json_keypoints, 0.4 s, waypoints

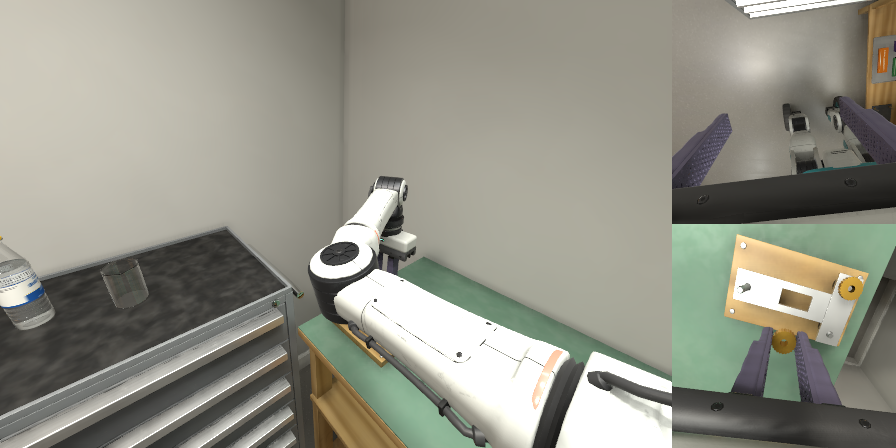R 503 -516 111, -2 0 -100, 99 10 -2, 27. L 409 163 319, 0 0 -100, 0 -100 0, 128. Base. Head -40 25. Camera 141 -59 561, 70 -58 -42, -64 -77 0
{"right": {"points": [505.5, -516.7, 230.9, 479.8, -518.9, 111.4, 526.4, -514.0, 110.5]}, "left": {"points": [409.3, 163.6, 438.6, 409.5, 89.5, 318.7, 409.3, 237.5, 318.6]}, "base": [0.0, 0.0, 0.000], "head": [-0.696, 0.437]}

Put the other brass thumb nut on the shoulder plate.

{"right": {"points": [565.7, -508.7, 213.1, 555.5, -511.5, 93.1, 574.9, -506.7, 93.0]}, "left": {"points": [409.3, 163.4, 438.7, 409.4, 89.3, 318.7, 409.2, 237.3, 318.7]}, "base": [-0.1, 0.0, 0.000]}
